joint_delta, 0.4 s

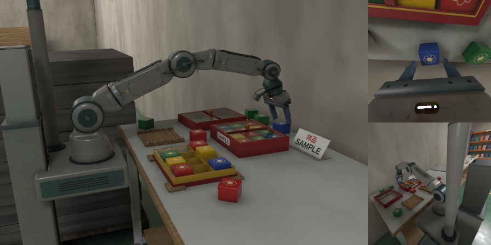R joints 3 60 -5 43 11 58 -18, 832 -44 65, 34 6 -94, -16 99 1, 70. Torso joints 409. Base. Camera 21 -1240 453, 29 92 -27, 95 -31 -3

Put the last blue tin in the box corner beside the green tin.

R500507502514501479497500 B500500500
